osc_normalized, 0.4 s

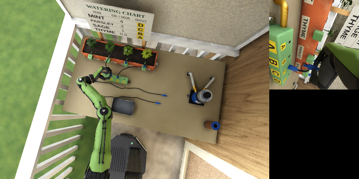R 119 -776 120, -95 1 -32, -1 -100 0, 2, tips 16 34 106, 18 57 109, 6 45 62, -10 43 55. Base. Camera -90 -505 1234, 3 -16 -99, -99 -11 -1

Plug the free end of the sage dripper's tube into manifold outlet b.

[0.003, 0.001, -0.007, 0.000, 0.000, 0.000, 1.00, 0.000, 0.000, 0.000, 0.000, 0.000, 0.000, 0.000, 0.000, 0.000, 0.000, 0.000, 0.000, 0.000, 0.000, 0.000]
